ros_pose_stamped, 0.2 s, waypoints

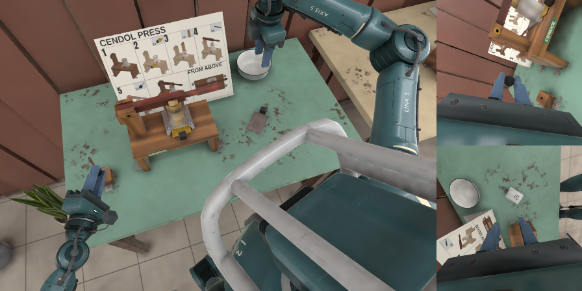R 499 -297 304, -1 -2 -100, -96 29 1, 40. L 493 235 194, 82 -56 -15, -23 -7 -97, 20. Base. Camera 110 106 848, 38 -24 -89, -55 -83 0
right_pose: {position: {x: 0.4994, y: -0.2973, z: 0.3045}, orientation: {x: 0.597, y: -0.802, z: 0.003, w: 0.010}}
right_gripper: {position: 0.0400}
left_pose: {position: {x: 0.4930, y: 0.2348, z: 0.1941}, orientation: {x: -0.416, y: 0.633, z: -0.603, w: 0.249}}
left_gripper: {position: 0.0201}
base: {forward: 0.0000, left: 0.0000, turn_left: 0.000}

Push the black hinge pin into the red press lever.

right_pose: {position: {x: 0.4994, y: -0.2973, z: 0.3044}, orientation: {x: 0.597, y: -0.802, z: 0.003, w: 0.010}}
left_pose: {position: {x: 0.4797, y: 0.2320, z: 0.1961}, orientation: {x: -0.376, y: 0.655, z: -0.602, w: 0.260}}
left_gripper: {position: 0.0000}
base: {forward: 0.0002, left: 0.0000, turn_left: 0.000}
